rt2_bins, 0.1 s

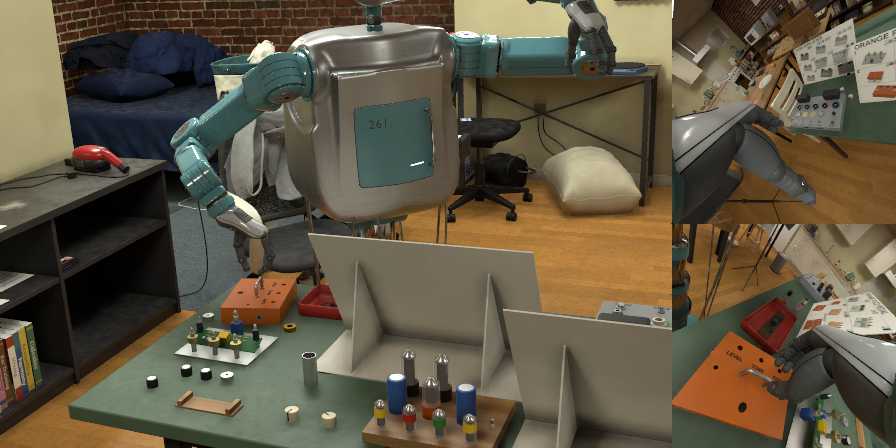R 182 -387 107, 0 -1 -100, 71 71 -1, 24, tips 15 28 124, 24 66 126, 6 66 125. L 415 315 492, 0 0 -100, -100 0 0, 96, tips 15 12 123, 21 -106 124, 4 -106 125. Base. Camera 1996 -953 807, -88 37 -31, 41 91 -6

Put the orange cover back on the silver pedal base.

0 128 128 128 128 128 128 191 128 128 128 128 128 128 128 128 128 128 128 128 128 128 128 0 128 128 128 128 128 128 128 128 128 128 128 128
